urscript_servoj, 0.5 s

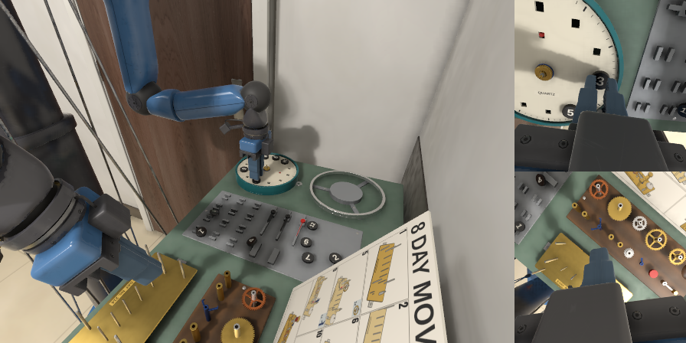R joints 21 -20 140 25 -105 -53, 346 -219 188, 34 31 -89, 67 -74 0, 0. L joints 1 -13 114 0 -101 -12, 356 219 54, -1 -1 -100, -20 -98 1, 13. Torso joints 791. Base. Camera 544 -371 477, -25 79 -56, 96 29 -2
servoj([0.3605, -0.3548, 2.4436, 0.4329, -1.8340, -0.9273]) # right
rq_move(255) # right
servoj([0.0148, -0.2183, 1.9831, 0.0050, -1.7700, -0.2173]) # left
rq_move(221) # left
set_torso([0.791])
set_base([0.000, 0.000, 0.0000])

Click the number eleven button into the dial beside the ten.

servoj([0.3575, -0.3528, 2.4411, 0.4317, -1.8333, -0.9250]) # right
servoj([-0.0004, -0.2809, 2.0657, 0.2434, -1.8114, -0.8292]) # left
rq_move(164) # left
set_base([0.000, 0.000, 0.0003])
